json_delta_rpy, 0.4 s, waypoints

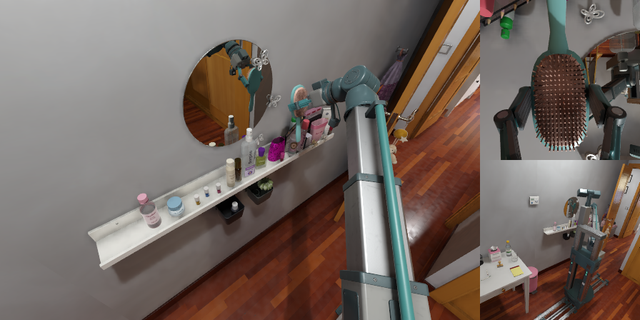R 602 652 1241, 6 81 -59, -100 3 -6, 68. Base. Head 52 42. Camera 6 236 1593, 46 59 -67, 79 -61 0

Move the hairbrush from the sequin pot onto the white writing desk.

{"arm": {"position": {"x": -51.4, "y": -85.0, "z": 0.4}, "rotation": {"roll": -11.9, "pitch": -13.5, "yaw": 6.2}, "grip": 0.60}, "base": {"forward": -0.2, "left": 0.0, "turn_left": 0.0}}
